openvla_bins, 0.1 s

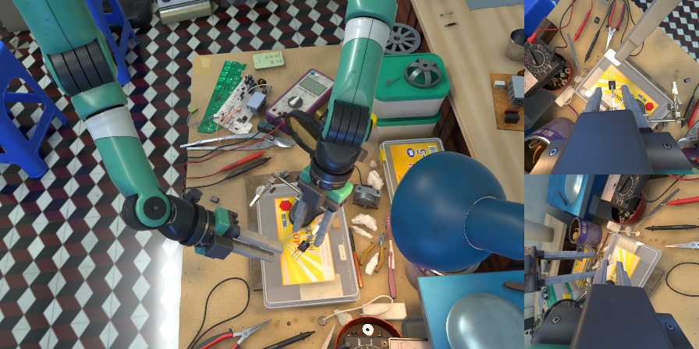R 18 138 850, 80 34 49, -57 67 47, 16. L 84 106 868, -17 74 65, -76 -52 39, 36. Base. Camera 962, -6 -53 -84

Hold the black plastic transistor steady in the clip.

128 128 128 128 128 128 50 128 128 128 128 128 128 116 128 128 128
